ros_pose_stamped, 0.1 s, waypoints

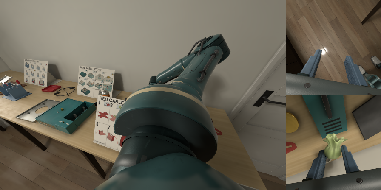R 138 -672 126, 8 -38 -92, 98 -12 13, 33. L 461 250 119, 36 -17 -92, -71 -69 -15, 50. Base. Head -74 35. Camera 53 -85 587, 22 -78 -58, -96 -27 0
right_pose: {position: {x: 0.1383, y: -0.6723, z: 0.1262}, orientation: {x: 0.742, y: 0.641, z: -0.096, w: 0.172}}
right_gripper: {position: 0.0335}
left_pose: {position: {x: 0.4607, y: 0.2499, z: 0.1189}, orientation: {x: 0.896, y: -0.395, z: 0.203, w: 0.003}}
left_gripper: {position: 0.0502}
base: {forward: 0.0000, left: 0.0000, turn_left: 0.000}
head: {pan: -1.299, tilt: 0.619}

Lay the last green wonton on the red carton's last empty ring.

right_pose: {position: {x: 0.0959, y: -0.6708, z: 0.1262}, orientation: {x: 0.791, y: 0.580, z: -0.102, w: 0.167}}
right_gripper: {position: 0.0325}
left_pose: {position: {x: 0.4606, y: 0.2499, z: 0.1187}, orientation: {x: 0.896, y: -0.395, z: 0.203, w: 0.004}}
base: {forward: 0.0004, left: -0.0003, turn_left: -0.001}
head: {pan: -1.291, tilt: 0.618}
